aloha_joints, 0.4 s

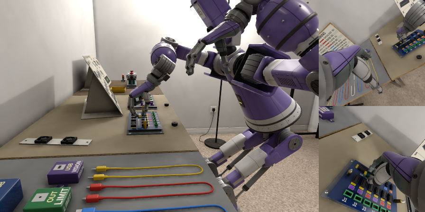R joints 142 -2 -107 88 -110 74 -84, 548 134 58, -1 -1 -100, 100 0 -1, 13, tips 15 32 124, 24 60 125, 7 60 125, -10 43 56. L joints 147 97 -61 127 100 -100 31, 348 367 259, 0 0 -100, -100 0 0, 96, tips 15 12 123, 21 -106 124, 4 -106 125, -13 -107 122. Torso joints 282. Base. Camera 565 965 317, -11 -96 -26, -99 12 1
[2.568, 1.699, -1.061, 2.225, 1.748, -1.744, 0.549, 1.00, 0.015, 0.012, 0.123, 0.021, -0.106, 0.124, 0.004, -0.106, 0.125, -0.013, -0.107, 0.122, 2.473, -0.032, -1.873, 1.533, -1.925, 1.292, -1.472, 0.14, 0.015, 0.032, 0.124, 0.024, 0.060, 0.125, 0.007, 0.060, 0.125, -0.010, 0.043, 0.056, 0.282, 0.000, 0.000, 0.000]

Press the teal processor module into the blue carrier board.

[2.571, 1.696, -1.057, 2.222, 1.751, -1.749, 0.550, 1.00, 0.015, 0.012, 0.123, 0.021, -0.106, 0.124, 0.004, -0.106, 0.125, -0.013, -0.107, 0.122, 2.366, -0.102, -1.793, 1.351, -2.003, 1.322, -1.581, 0.00, 0.018, 0.048, 0.119, 0.022, 0.051, 0.122, 0.006, 0.051, 0.121, -0.010, 0.042, 0.056, 0.280, 0.000, 0.000, 0.000]
